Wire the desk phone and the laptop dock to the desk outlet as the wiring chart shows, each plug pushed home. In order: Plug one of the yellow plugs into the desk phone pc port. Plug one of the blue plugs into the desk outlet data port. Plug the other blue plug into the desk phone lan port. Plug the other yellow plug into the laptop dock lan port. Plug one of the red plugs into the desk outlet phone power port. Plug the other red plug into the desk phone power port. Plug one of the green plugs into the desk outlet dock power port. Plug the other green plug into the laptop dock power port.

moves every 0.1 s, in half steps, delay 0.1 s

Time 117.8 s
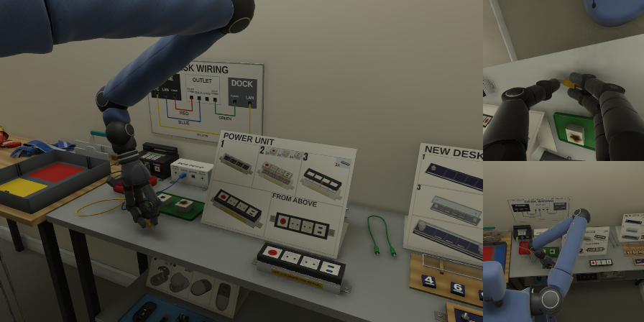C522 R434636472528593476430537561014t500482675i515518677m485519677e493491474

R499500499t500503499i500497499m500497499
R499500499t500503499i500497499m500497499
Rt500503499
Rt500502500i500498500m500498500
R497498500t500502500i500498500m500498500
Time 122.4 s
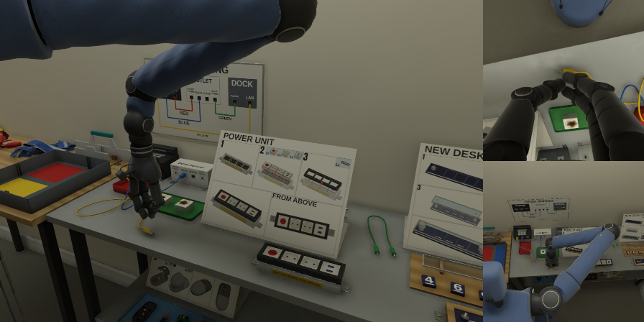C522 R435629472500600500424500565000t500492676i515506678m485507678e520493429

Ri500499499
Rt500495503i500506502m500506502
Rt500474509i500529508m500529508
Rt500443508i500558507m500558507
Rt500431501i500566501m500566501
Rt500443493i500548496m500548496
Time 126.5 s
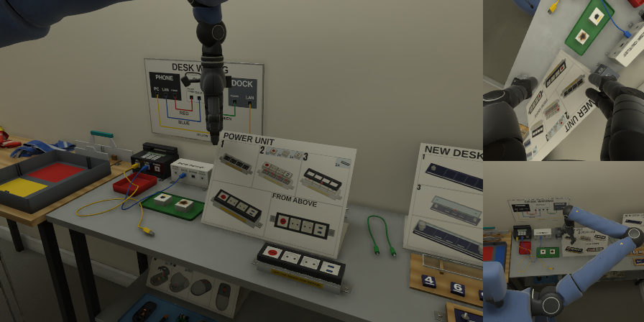C522 R485574491499600500496500600089t500441677i515553678m485553678e523462394

R526498508501514499500t500505500i500495500m500495500
R527498510500514500500t500502500i500495500m500495500
R526498511500516500500t500505500i500495500m500495500
R527498513500516500500t500510495i500495497m500495496
R528498511501516499500t500504498i500498500m500499500
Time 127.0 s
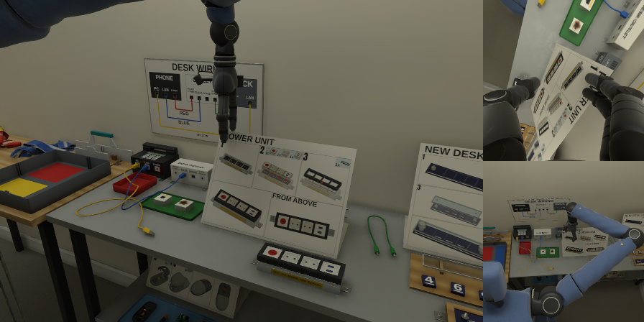C522 R492574494499600500509500600080t500446677i515548678m485548678e523464393

R531498511501516499500t500507500i500492498m500492498
R531496511499514499500t500504496i500495493m500495493e500498503
R533496512499514499500t500506493
R533498515501516499500i500499493m500499493
R535500515501516499500t500504493i500498493m500498493
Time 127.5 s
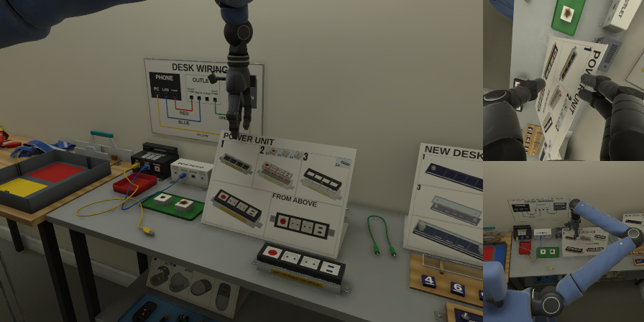C522 R501574497499600500523500597060t500457671i515539671m485539671e523464395

R538498515501516499500t500503494i500496492m500496492
R538498515501514499500i500496492m500496493
R538498515500514500500t500502495i500496495m500496496
R535498515500514500500i500496498m500496498
R531498514500514497500t500503497i500496500e499498513
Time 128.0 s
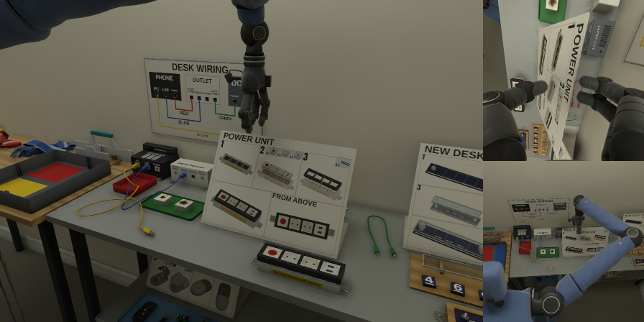C522 R512575502499600500537500593050t500462662i515534660m485534661e523465396

R523498508500510497500t500503498
R510496504t500504499
Rt500500501
Rt500502500i500497499m500497499
Rt500502500i500500499m500499500
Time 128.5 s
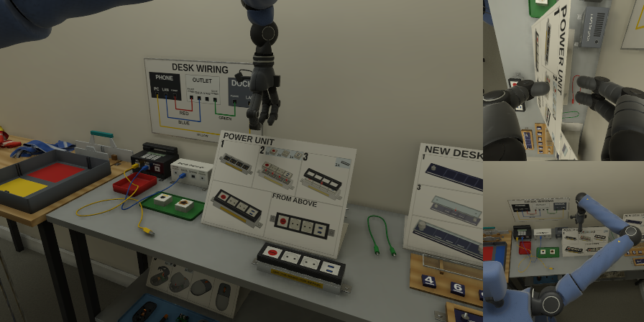C522 R518575504500600500544500590043t500466659i515530660m485531660e523465398

Ri500501500
hold
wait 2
R497496497
hold
R497496497
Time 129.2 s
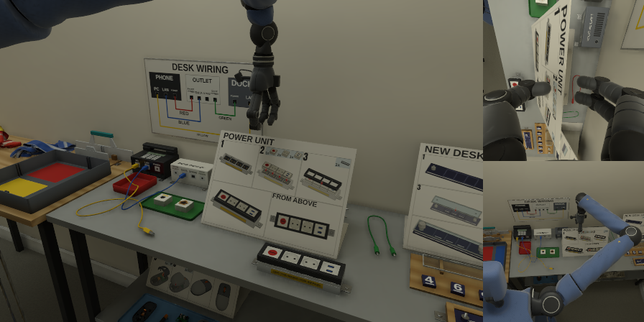C522 R518575504500600500543500590040t500468659i515531660m485530660e523465398

hold
hold
R497508497
R496520496t500503499i500498500m500498500
R494526494t500504500i500497500m500497500
R496526496t500501500i500499500m500499500
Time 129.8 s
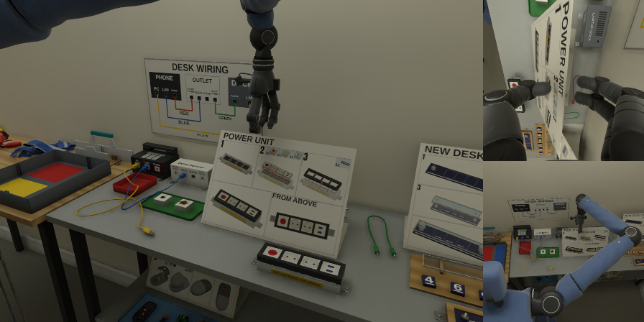C522 R518578503500600500543500590038t500469658i515530660m485529660e523466398

R494526494t500502499i500498499m500498499
R494526494t500503500i500495500m500496500
R494526494t500504500
R496524496m500496501e501510501
R496512499t500503500i500495500m500496500
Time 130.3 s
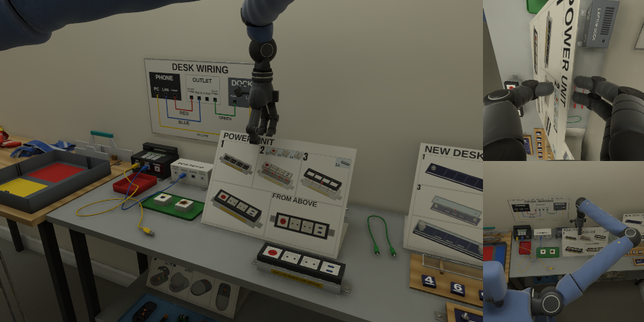C522 R517587502500600500543500590029t500473658i515525660m485525660e524470398

R496500499t500503500m500496500
Rt500503500m500497500
Rt500503500i500495500m500495500
Rt500504500
Rt500504500i500495500m500495500
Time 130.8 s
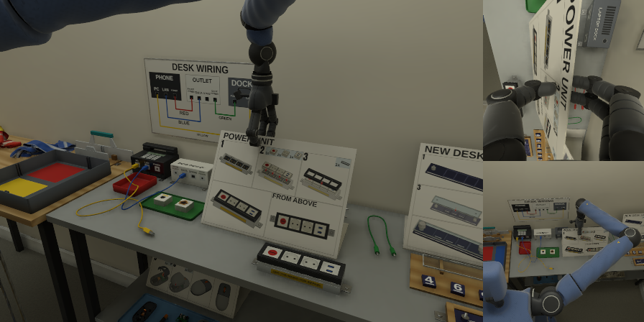C522 R517588502500600500543500590018t500478659i515518660m485518660e524470398

Rt500504500i500495500m500495500
Rt500504500i500501500m500495500
Rt500504500i500502500m500495500
Rt500504500m500500501
Rt500504500i500501500m500501500
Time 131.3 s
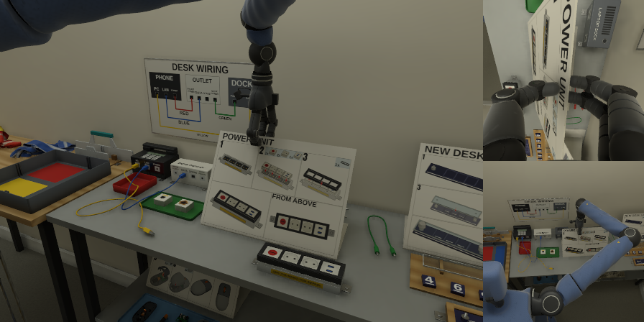C522 R517588502500600500543500590009t500483659i515517660m485513660e524470398

Rt500504500
Rt500501499i500498500m500497499
Rt500501498i500497499m500495498
Rt500503497i500495498m500493497
hold
Rt500504498
hold
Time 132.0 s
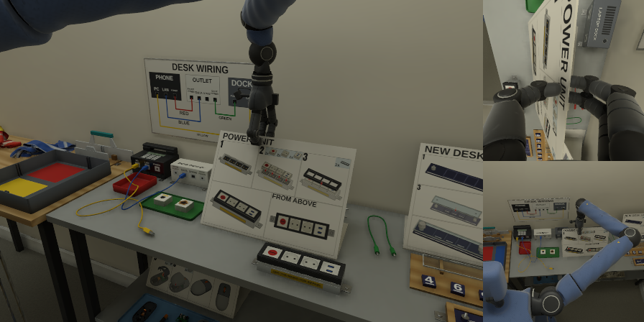C522 R517588502500600500543500590005t500486658i515514659m485513660e524470398

hold
R491496489500496500500m500494498
R484498479500492500500
R479498470501488499500
R479498468501488499500
R479498468500488500500
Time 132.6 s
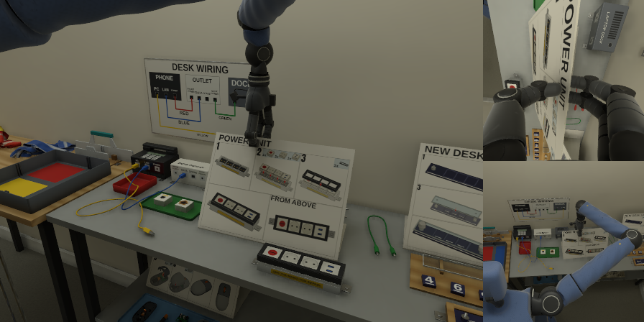C522 R514588497500600500537500593005t500486658i515515659m485513660e525470395

R480498472500486500500
R481498473500488500500e503502475
R483498478501490501500
R489496486
R494498494500498500500
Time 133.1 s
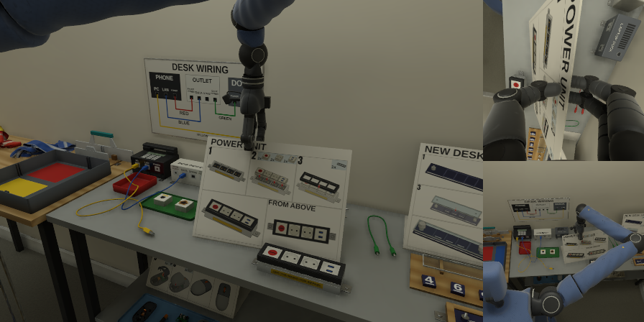C522 R510588491500600500527500596005t500486658i515515659m485513661e525471388

R496498499
hold
Rt500503499m500496498
Rt500501500i500499500m500498500
Rt500499500i500501500m500501500
Rt500498500i500502500m500502500
Rt500496500i500504500m500504500
Rt500495500i500505500m500505500
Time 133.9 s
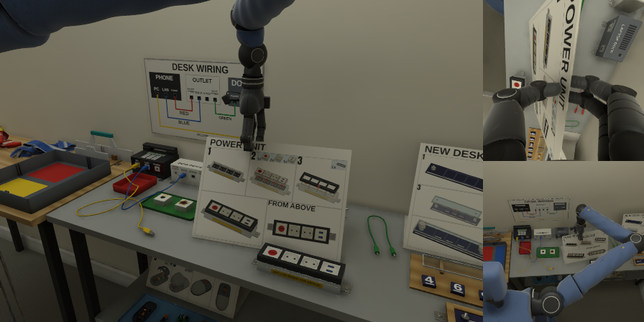C522 R510588490500600500527500596008t500485658i515516659m485514661e525471388

Rt500491500i500507500m500509499
Ri500505500
hold
hold
R499494499
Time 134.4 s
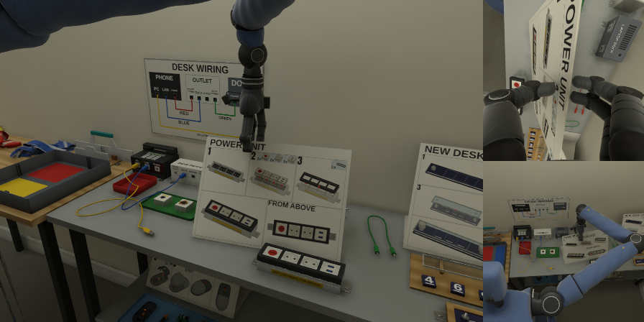C522 R510588490500600500527500596025t500476658i515523660m485523660e525471388

R499478501
R499462504
R500454506
R500456503
R499462504e497484503
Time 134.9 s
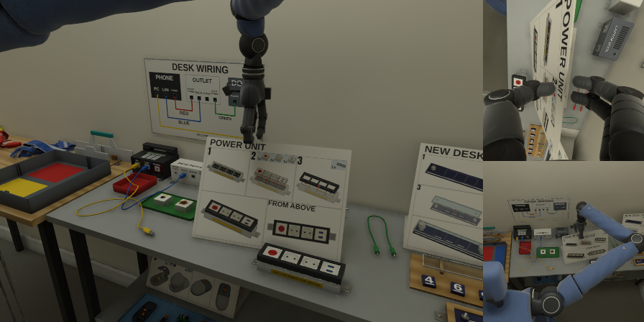C522 R510581491500600501527499596026t500475658i515523660m485523660e525469387

R499470504
R499480501
hold
hold
hold
B500503499
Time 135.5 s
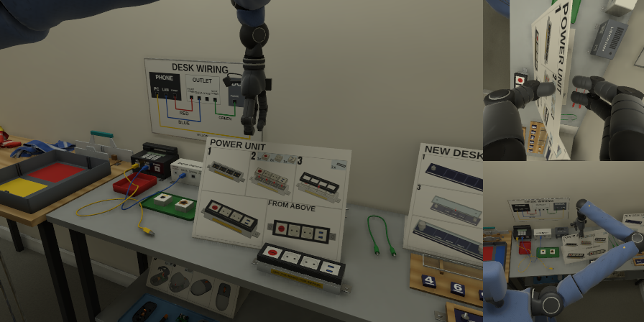C522 R511576492500600500527500596026t500475658i515523660m485523660e524467387

B500513499
R494496500 B500527500
B500540500
B501551499
B501558499
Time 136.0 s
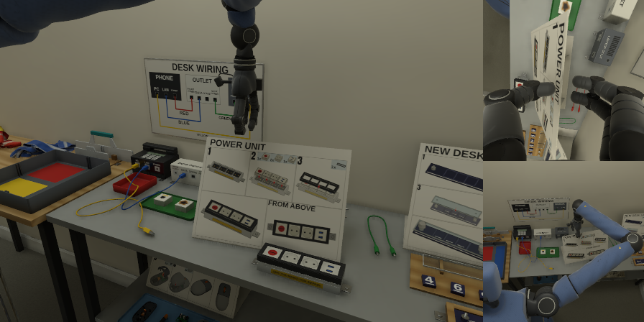C522 R502576496499600500527500596026t500475658i515523660m485523660e515466392

B501560500
B500559500
B500554500
B500545500
B501534500
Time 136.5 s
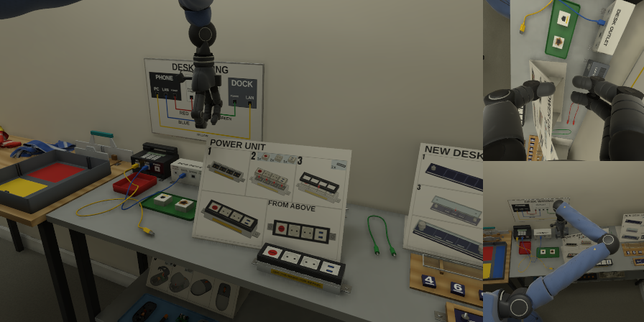C522 R473576509500600500527500596026t500475658i515523660m485523660e487467404

B500520500
hold
hold
hold
hold
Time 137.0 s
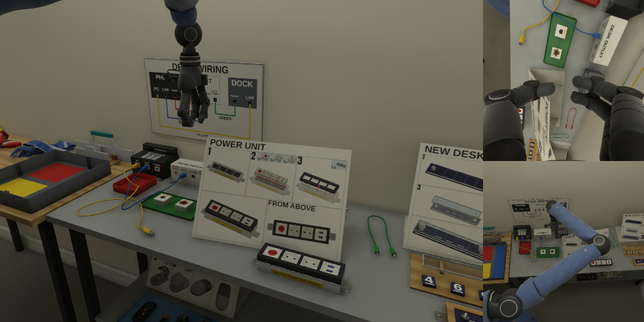C522 R466576513500600500527500596026t500475658i515523660m485523660e479467408

hold
hold
hold
hold
R486518486500504500500
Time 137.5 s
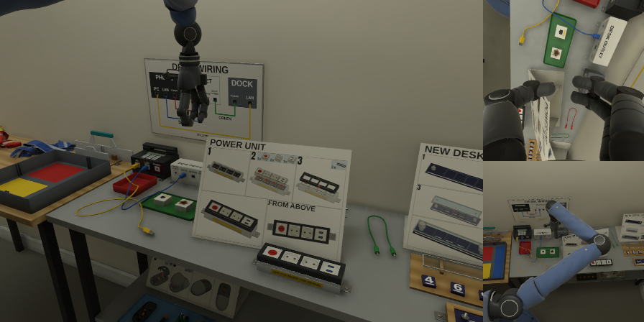C522 R465576514500600500527500596026t500475658i515523660m485523660e478466409

R471542472500506500500t500501500
R461560462500508500500i500499500m500499500
R457566458500510500500i500501500m500500501e508536474
R454572455500512500500t500502500i500499500m500499500e507532476
R453576454500514500500t500501501i500498501m500498500e507538479
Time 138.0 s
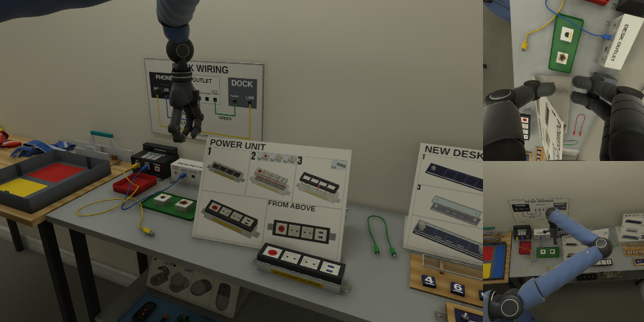C522 R458588506500600500533500594025t500476658i515523660m485523660e480473405

R452578452500516500500t500502500i500498500m500497499e507540479
R453578451500518500500t500501501i500498501e506540483
R453578451501518501500t500502499i500498499m500498499e504538482
R452578452501518501500t500501500i500498500m500499500
R452578452501516501500t500502499i500498499m500498500
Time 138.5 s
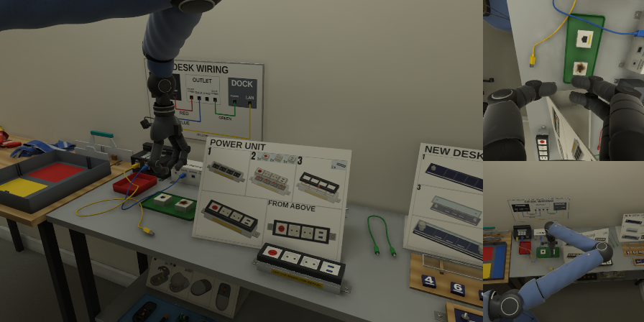C522 R446610493500600500547500588020t500478659i515521660m485521660e481481401

R453574454501514499500t500501500i500499500
R457570455501514499500i500498500e503530491
R459564459501512501500t500499500i500500501m500501500e501532493
R464554465501508501500t500500501m500500501e501546484
R470546471501506501500e503556475
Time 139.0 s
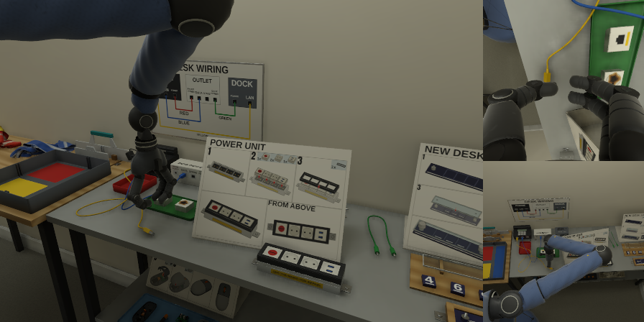C522 R434630481500600500559500581017t500479658i515519660m485519660e482491401

R476536476501506501500t500502499i500498499m500498499
R481526482500504500500t500501500i500499500m500499500e500544477
R487514490500502500500
R493506493
hold
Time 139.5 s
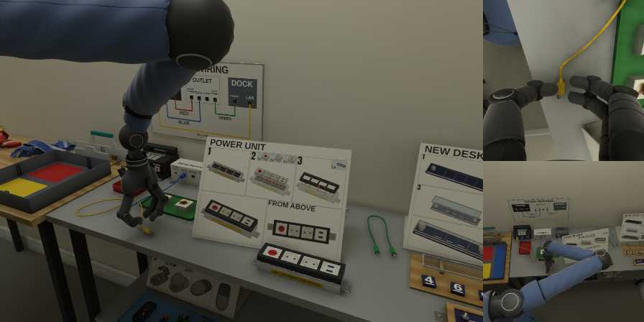C522 R429640476500600500562500578016t500480658i515518660m485518660e482502398

hold
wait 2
R497498500
R497498503
hold
hold
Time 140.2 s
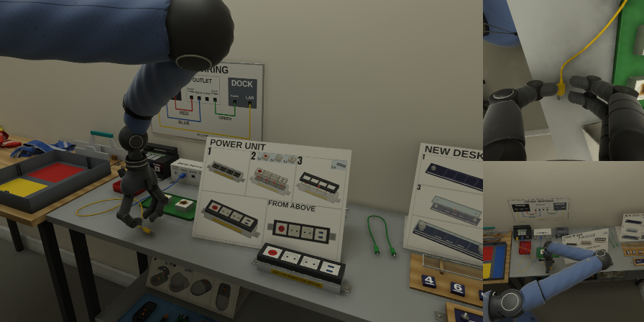C522 R429640476500600500562500578016t500480659i515518660m485518660e482502398

hold
R500500497502500516500t500501500m500499500
R501504496504500530500t500499500
R506506494506500537500t500501499i500498499m500498499
R506506494507498538500t500502500i500498500m500498500
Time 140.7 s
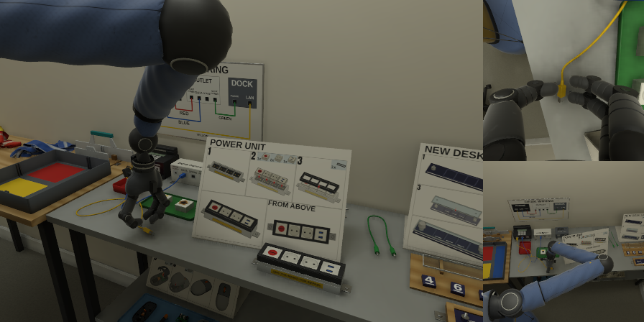C522 R429641476486599501562507578015t500480659i515518660m485518660e482503391

R506506497507496538500t500502499i500498499m500499499
R506506497506496537500t500502500i500498500m500499500
R506506497506496537500m500499500e497504483
R504508496507494535500
R501510496506496523500m500499500
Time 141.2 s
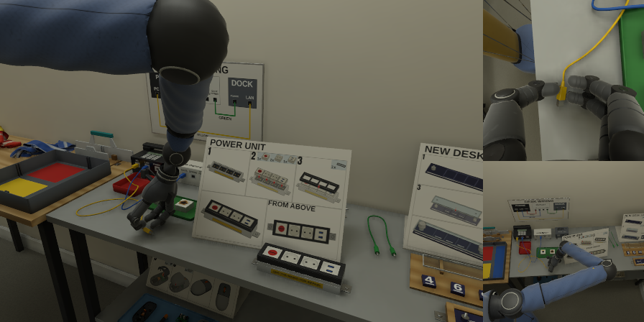C522 R430643475454589505554523581011t500483658i515516660m485516660e480505381

R500512497
R497506497499508499500
R496502496499514493500m500501501
R494502494500516489500t500501500
R496502493500514486500
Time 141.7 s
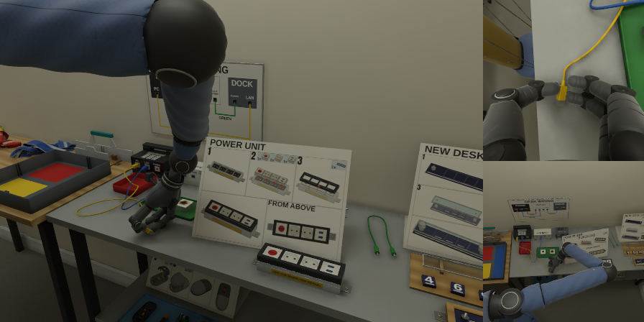C522 R430646474453588510558523578011t500482658i515515660m485515659e480506377

R496502496503506480500
R494500497504500476500t500501500
R493500496504498473500m500501502
R491500497504500470500t500501500
R491498497505500469500t500501500
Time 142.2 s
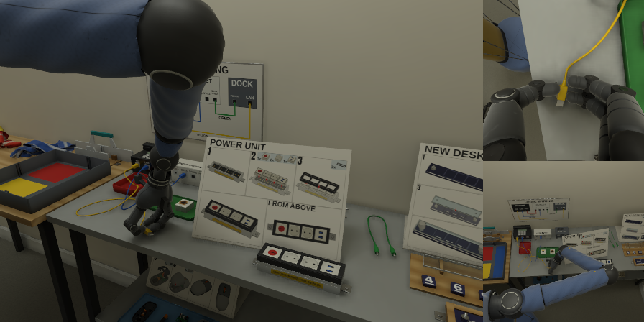C522 R430647473473595513563507577010t500483659i515515660m485516661e479505375

R491498497504500470500
R493500496497500472500e506500537
R491504497488500472500e513498572
R493504499481500476500m500499499
R491506497480500483500
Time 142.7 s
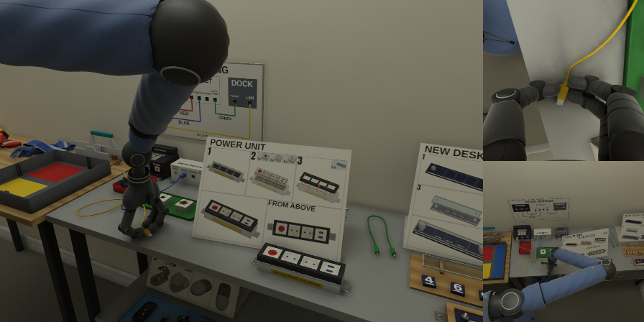C522 R429647473496599510563495578010t500484659i515515660m485516661e481506383

R494504497484502493500t500499500
R496502496490502499500t500498500i500502501m500501499
R497502494t500497500i500503501
R497504494m500502499
Rt500499500i500503502m500501500
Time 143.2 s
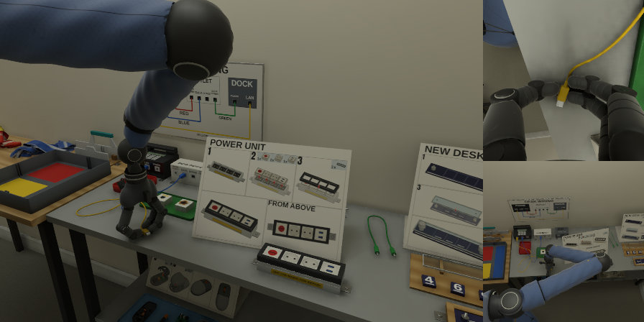C522 R428648472500600501563499577013t500482658i515517659m485517660e482506396

hold
Ri500501501
Rm500500501
Rt500503501i500497501m500497501
Rt500504501i500496501m500496501
Rm500496501
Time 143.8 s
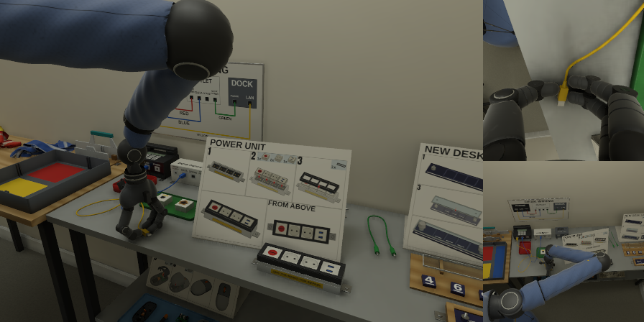C522 R428648472500600500563499577012t500482658i515517660m485517660e482506397

Rt500498500i500499500m500501500
Rt500501499i500498499m500498499
Rt500503498i500497498m500497498
hold
R497498497
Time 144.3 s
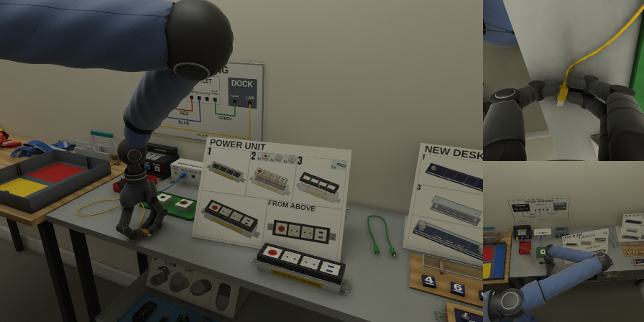C522 R428649472501600500563499577008t500484658i515514659m485515659e482506397

R499492499
R497484500t500503499
R496480499
R497478497
R499480499
R497486500
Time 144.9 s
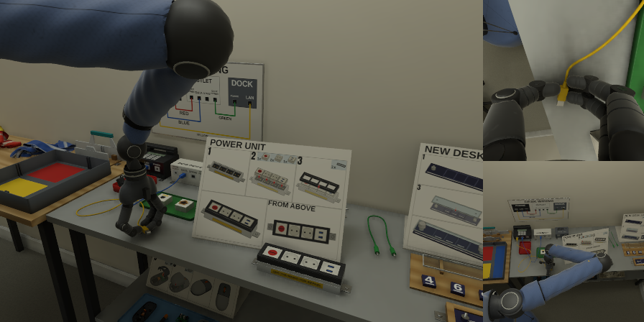C522 R428645472500600500563500577008t500484658i515514659m485515660e482505395

R497492500
hold
hold
hold
R500470511500490500500t500506497i500495498m500494498
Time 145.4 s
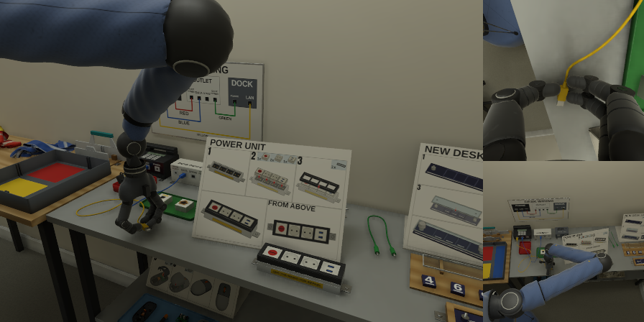C522 R428644472500600500563500577008t500484658i515514659m485515660e482504395

R503444525501480499500t500511494i500491496m500491496e501474501
R506434537503472497500t500513493i500489495m500489495
R509438542501468499500
R512450542501464499500m500489495
R514466539501464499500
